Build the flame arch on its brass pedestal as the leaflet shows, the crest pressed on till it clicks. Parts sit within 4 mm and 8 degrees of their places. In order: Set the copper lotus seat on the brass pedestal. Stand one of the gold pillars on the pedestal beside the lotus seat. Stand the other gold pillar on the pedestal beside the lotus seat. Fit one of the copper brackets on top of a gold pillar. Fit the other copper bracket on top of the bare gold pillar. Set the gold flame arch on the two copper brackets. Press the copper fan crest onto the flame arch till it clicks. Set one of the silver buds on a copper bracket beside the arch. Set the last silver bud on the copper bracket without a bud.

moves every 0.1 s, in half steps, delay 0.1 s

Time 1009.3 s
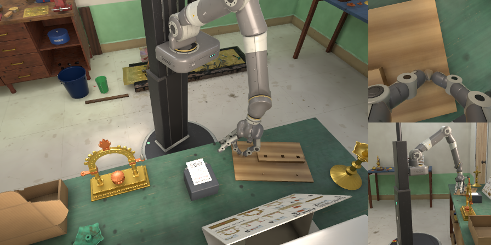C546 R566726422488598482405494530008t500482675i530600675m500513677r470602674e547569464

R500472500
R498462501
R500446500
R500430500
R500414500
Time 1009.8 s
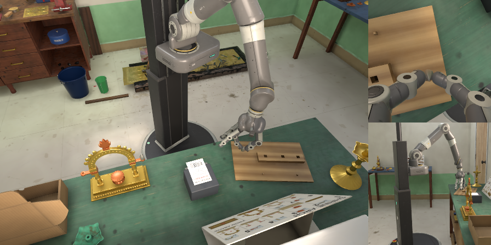C546 R567714422488598482405494530008t500482675i530599675m500513677r470602674e541562467

R500400500e436444528
R500388500e428446531
R499384498e429450535
R500384500e432456536
R502382499e439460538
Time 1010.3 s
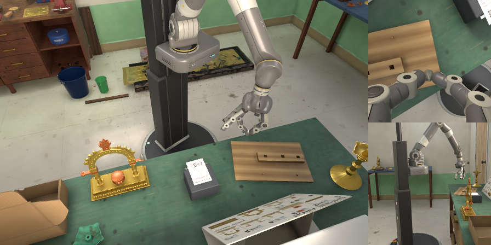C546 R566685422488597481405494530008t500482675i530599675m500513677r470602674e524546476

R499392498e449468535
R496412498e464476532
R496426498501500502500e471482529
R491428494e465486523
R470430490497504502500t500511496m500486495e456484525
